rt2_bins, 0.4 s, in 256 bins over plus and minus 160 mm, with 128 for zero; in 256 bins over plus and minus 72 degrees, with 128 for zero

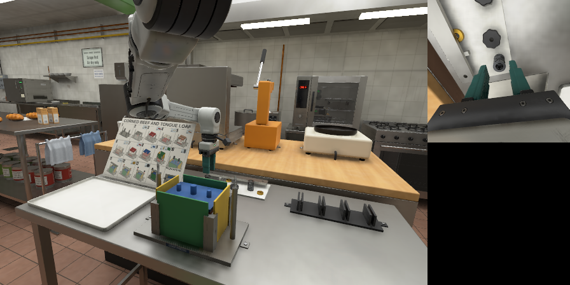R 866 188 81, 0 0 -100, -100 5 0, 39. Base. Camera 43 -169 400, 90 37 -22, 39 -92 3

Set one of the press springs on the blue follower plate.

0 127 130 117 128 128 128 149 128 128 128
